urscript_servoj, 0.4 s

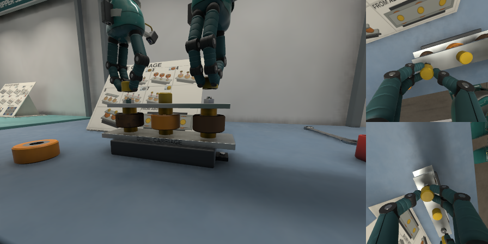R joints 133 37 -71 94 -69 97 106, 425 44 144, -3 0 -100, -95 30 3, 16, tips 0 -18 145, 12 13 146, -12 16 146. L joints 127 82 -73 119 -67 98 -43, 426 216 142, 2 3 -100, -35 -94 -3, 15, tips 0 18 145, 12 -13 146, -12 -14 146. Torso joints 370. Base. Camera 182 25 101, 95 27 -14, 27 -96 0
servoj([2.3227, 0.6539, -1.2415, 1.6433, -1.2057, 1.6958, 1.8444]) # right
rq_move(223) # right
set_thumb([0.000, -0.018, 0.145]) # right
set_index([0.012, 0.013, 0.146]) # right
set_middle([-0.012, 0.016, 0.146]) # right
servoj([2.2251, 1.4362, -1.2746, 2.0796, -1.1773, 1.7077, -0.7521]) # left
rq_move(226) # left
set_thumb([0.000, 0.018, 0.145]) # left
set_index([0.012, -0.013, 0.146]) # left
set_middle([-0.012, -0.014, 0.146]) # left
set_torso([0.370])
set_base([0.000, 0.000, 0.0000])

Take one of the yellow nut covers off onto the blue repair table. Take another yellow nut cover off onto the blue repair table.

servoj([2.3110, 0.7010, -1.2316, 1.6876, -1.1993, 1.6975, 1.8426]) # right
rq_move(252) # right
set_thumb([0.000, -0.006, 0.140]) # right
set_index([0.012, 0.005, 0.143]) # right
set_middle([-0.012, 0.002, 0.141]) # right
servoj([2.2321, 1.4560, -1.2646, 2.0682, -1.1700, 1.7282, -0.7762]) # left
rq_move(255) # left
set_thumb([0.000, -0.002, 0.137]) # left
set_index([0.012, 0.002, 0.139]) # left
set_middle([-0.012, 0.002, 0.140]) # left
